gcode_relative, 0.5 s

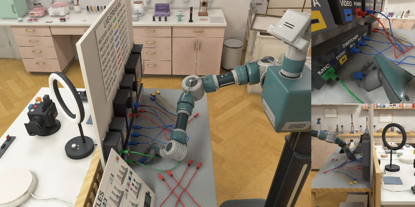R 629 1 15, 60 3 -80, 4 -100 0, 17, tips 15 24 125, 15 70 125, 6 44 74, -10 40 66, -21 39 59. Base. Camera 576 896 972, 0 -81 -58, -100 3 -3

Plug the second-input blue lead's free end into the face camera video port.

G91 G1 X-0.2 Y0.5 Z0.2 A-0.6 B-0.2 C3.3 S9.0
M100 (thumb) -0.1 6.4 0.4
M100 (index) 0.0 -4.5 -0.3
